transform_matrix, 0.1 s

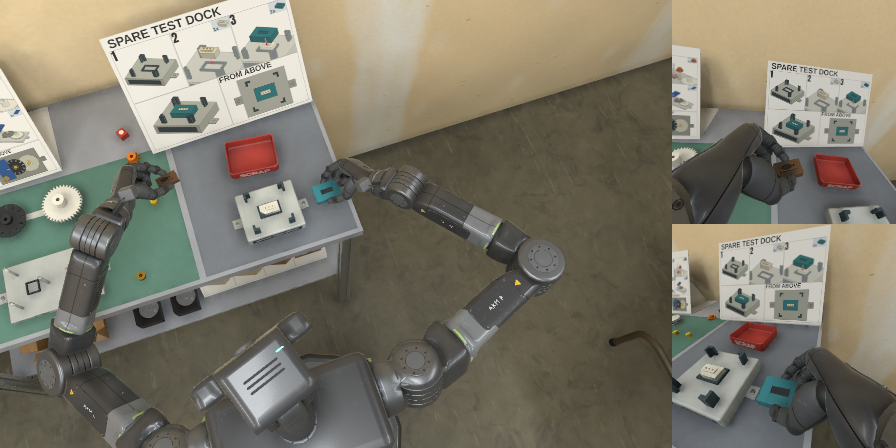R 512 -216 38, 0 66 -75, 100 1 0, 21, tips 15 22 124, 16 72 125, 7 44 64, -10 41 57, -22 41 52. L 591 121 178, 16 -69 -71, -98 -21 -1, 8, tips 15 -31 124, 16 -64 125, 6 -45 63, -10 -43 56, -22 -42 51. Base. Camera 0 -53 1304, 32 -11 -94, -33 -94 0
right matrix: -0.007 1.000 -0.003 0.512 0.752 0.007 0.659 -0.216 0.659 0.003 -0.752 0.038; gripper: 0.021; thumb: 0.015 0.022 0.124; index: 0.016 0.072 0.125; middle: 0.007 0.044 0.064; ring: -0.010 0.041 0.057; little: -0.022 0.041 0.052
left matrix: 0.143 -0.977 0.157 0.591 -0.695 -0.212 -0.687 0.121 0.705 -0.011 -0.709 0.178; gripper: 0.008; thumb: 0.015 -0.031 0.124; index: 0.016 -0.064 0.125; middle: 0.006 -0.045 0.063; ring: -0.010 -0.043 0.056; little: -0.022 -0.042 0.051
base: 0.000 0.000 0.000

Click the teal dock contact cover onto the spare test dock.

right matrix: -0.008 1.000 -0.002 0.512 0.751 0.007 0.660 -0.216 0.660 0.003 -0.752 0.042; gripper: 0.006; thumb: 0.020 0.065 0.105; index: 0.022 0.027 0.103; middle: 0.007 0.045 0.063; ring: -0.010 0.042 0.056; little: -0.022 0.042 0.051
left matrix: 0.143 -0.977 0.157 0.591 -0.694 -0.212 -0.688 0.121 0.706 -0.011 -0.708 0.178; gripper: 0.000; thumb: 0.017 -0.049 0.118; index: 0.018 -0.047 0.119; ring: -0.011 -0.043 0.055; little: -0.021 -0.041 0.051
